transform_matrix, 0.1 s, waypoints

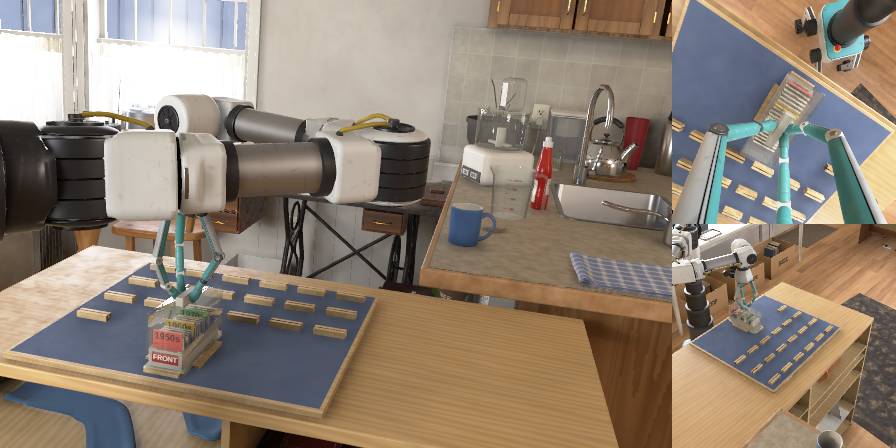R 278 -430 115, 0 0 -100, 69 72 0, 6, tips 0 -18 199, 2 3 198, -6 3 197. Base. Camera -772 -22 561, 80 -54 -27, -54 -84 8
matrix: -0.724 0.690 -0.004 0.278 0.690 0.724 0.002 -0.430 0.004 -0.001 -1.000 0.115; gripper: 0.006; thumb: 0.000 -0.018 0.199; index: 0.002 0.003 0.198; middle: -0.006 0.003 0.197
base: 0.000 0.000 0.000

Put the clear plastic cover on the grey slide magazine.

matrix: -0.722 0.691 -0.003 0.277 0.691 0.722 0.002 -0.430 0.004 -0.001 -1.000 0.097; gripper: 0.023; thumb: 0.000 0.008 0.189; index: -0.017 -0.023 0.183; middle: 0.011 -0.012 0.188
